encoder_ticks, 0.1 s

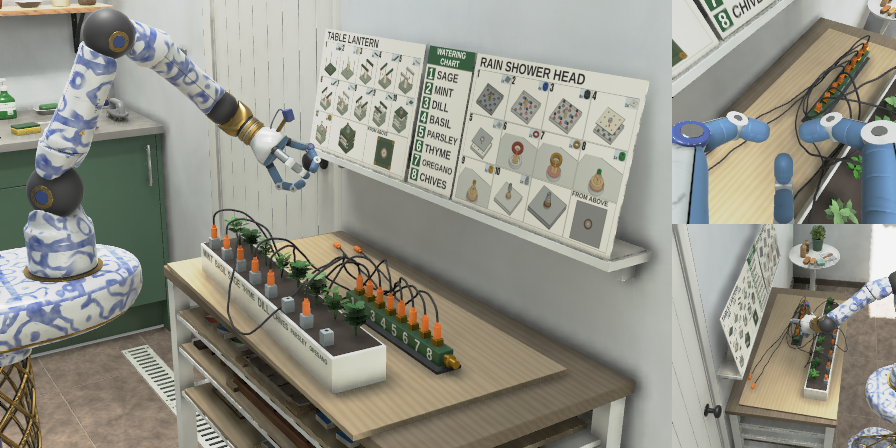R joints 45 19 52 119 89 -53 63, 566 -154 1122, 52 -63 -58, -84 -26 -48, 30, tips 0 -23 133, 20 12 132, -20 11 133. Torso joints 576. Base. Camera -369 -1752 1623, 51 81 -31, 85 -53 0
2558,2264,2641,3406,3061,1443,2762,30,0,-23,133,20,12,132,-20,11,133,576,0,0,2048

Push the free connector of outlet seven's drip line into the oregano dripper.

2497,2344,2644,3327,3094,1417,2771,30,0,-23,133,20,12,132,-20,11,132,576,0,0,2048
